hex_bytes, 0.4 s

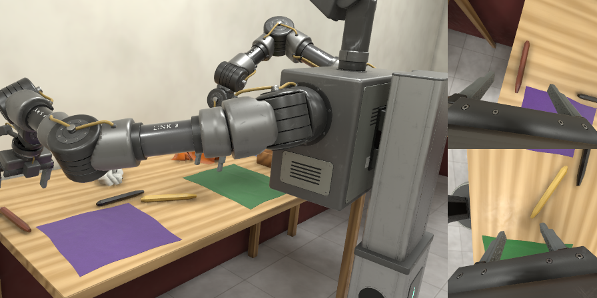R -20 419 1245, -13 98 -12, -90 -7 43, 70. L -495 430 985, -32 91 28, 66 0 76, 110. Base. Camera 1346, 2 28 96, 100 -7 0

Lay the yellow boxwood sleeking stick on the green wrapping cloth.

8AC94E8CC7A2841B406D4800800800800800800000800800800
